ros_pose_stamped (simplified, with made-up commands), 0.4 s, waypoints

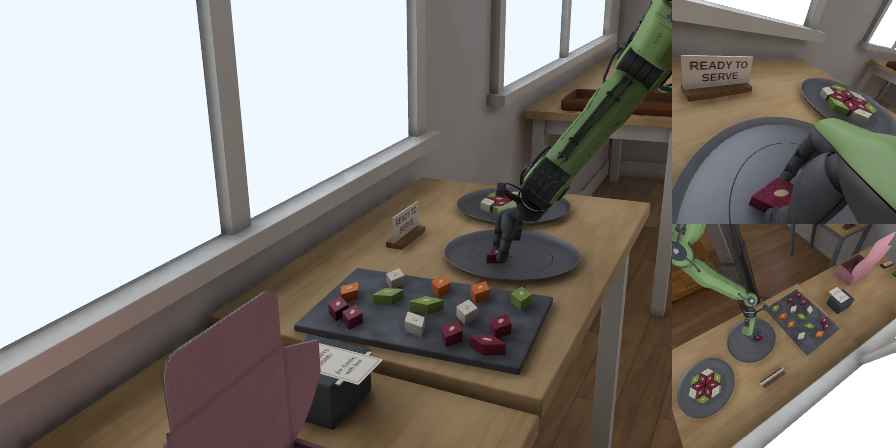R 168 -553 24, 25 -8 -97, -29 -96 0, 16, tips 15 24 125, 15 67 126, 7 44 66, -10 41 59. Base. Camera 880 728 622, -25 -90 -34, -96 29 -5
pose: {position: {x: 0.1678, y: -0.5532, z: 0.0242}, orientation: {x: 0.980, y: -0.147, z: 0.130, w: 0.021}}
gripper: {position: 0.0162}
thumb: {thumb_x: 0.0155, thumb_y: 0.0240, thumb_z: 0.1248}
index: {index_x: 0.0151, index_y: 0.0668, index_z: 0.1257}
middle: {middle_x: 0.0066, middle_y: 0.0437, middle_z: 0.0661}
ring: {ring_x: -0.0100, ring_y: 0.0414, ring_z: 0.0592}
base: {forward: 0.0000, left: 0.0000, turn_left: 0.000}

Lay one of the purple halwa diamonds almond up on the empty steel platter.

pose: {position: {x: 0.1680, y: -0.5533, z: 0.0236}, orientation: {x: 0.980, y: -0.147, z: 0.131, w: 0.021}}
gripper: {position: 0.0208}
thumb: {thumb_x: 0.0144, thumb_y: 0.0204, thumb_z: 0.1250}
index: {index_x: 0.0149, index_y: 0.0707, index_z: 0.1261}
middle: {middle_x: 0.0066, middle_y: 0.0437, middle_z: 0.0660}
